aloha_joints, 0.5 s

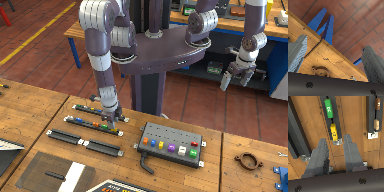R joints 28 16 54 111 -27 -1 -58, 270 -299 79, 0 1 -100, -83 55 0, 28. L joints 14 4 28 124 0 24 -14, 318 252 216, 0 0 -100, 0 100 0, 94. Torso joints 827. Base. Camera 816 -320 855, -64 20 -74, 29 96 0
[0.242, 0.072, 0.494, 2.167, 0.001, 0.411, -0.243, 1.00, 0.489, 0.284, 0.941, 1.932, -0.471, -0.016, -1.005, 0.30, 0.827, 0.000, 0.000, 0.000]

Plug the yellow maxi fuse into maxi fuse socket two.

[0.241, 0.071, 0.495, 2.167, -0.001, 0.410, -0.241, 1.00, 0.500, 0.264, 0.967, 1.909, -0.476, 0.000, -1.009, 0.30, 0.827, 0.000, 0.000, 0.000]
